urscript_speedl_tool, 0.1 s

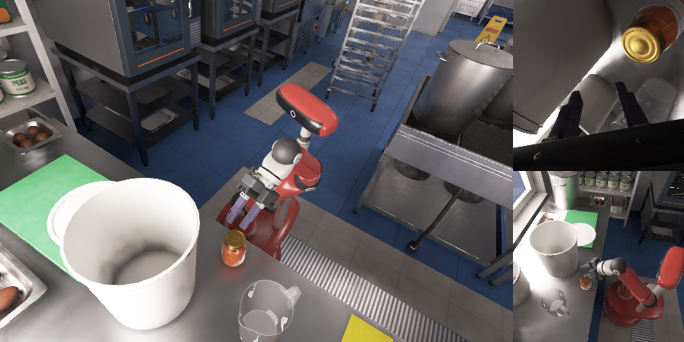R 25 629 440, -51 64 -58, 69 70 17, 44. Camera 829, 8 70 71, 99 -12 0

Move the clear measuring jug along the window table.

speedl(in_tool([-0.126, -0.023, 0.025, 0.00, 0.05, -1.34]), a=5)
rq_move(154)
